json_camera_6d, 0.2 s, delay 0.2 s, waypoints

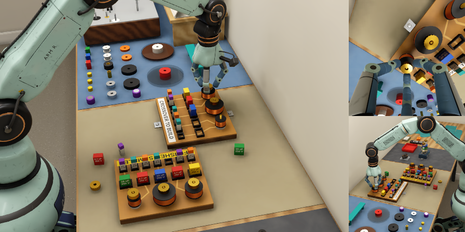R 104 -95 1288, 5 78 63, -94 24 -23, 32, tips 0 -24 146, 21 12 146, -20 12 146. Base. Camera 809, -5 -78 -63
{"arm": {"position": [0.104, -0.095, 1.288], "rotation": [0.331, 0.579, -0.745, -0.942, 0.242, -0.231], "gripper": 0.032, "thumb": [0.000, -0.024, 0.146], "index": [0.021, 0.012, 0.146], "middle": [-0.020, 0.012, 0.146]}, "base": [0.000, 0.000, 0.000]}

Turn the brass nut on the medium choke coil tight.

{"arm": {"position": [0.104, -0.095, 1.287], "rotation": [0.332, 0.579, -0.745, -0.942, 0.243, -0.231], "gripper": 0.023, "thumb": [0.000, -0.020, 0.146], "index": [0.017, 0.010, 0.146], "middle": [-0.016, 0.010, 0.146]}, "base": [0.001, 0.000, 0.000]}
